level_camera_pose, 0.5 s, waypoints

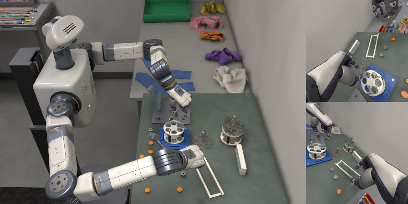R 93 887 703, 2 95 30, 84 -18 51, 21, tips 15 22 125, 15 71 126, 7 44 74, -10 40 66, -22 39 59. L 80 909 970, 0 100 -1, -84 0 54, 10, tips 14 -29 124, 15 -63 125, 7 -45 63, -10 -43 56, -22 -42 51. Camera 1069, -3 65 76, 100 4 0
R523722426502595530584482551021t500500500i500500500m500500500r500500500l500500500 L520727492500600499416500554010t500500500i500500500m500500500r500500500l500500500

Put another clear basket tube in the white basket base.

R523722426502595530584482551020t500500499l501499499 L520731492501600498416501554000t502487497i502513496l501501500
